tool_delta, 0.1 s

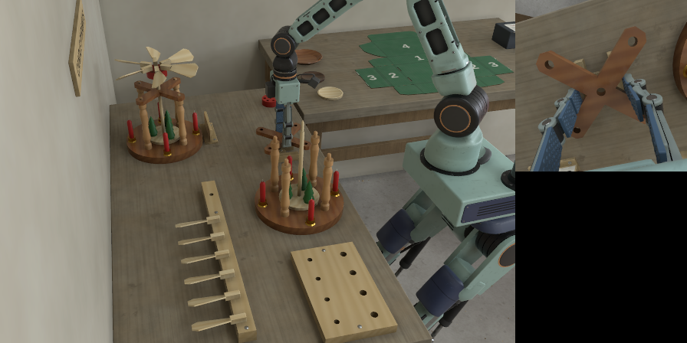R 70 825 1361, 0 100 0, 23 0 -97, 62. Base. Camera 900, 0 58 82, 100 1 0

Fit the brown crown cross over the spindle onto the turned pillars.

R499502441500500500490 B500500500
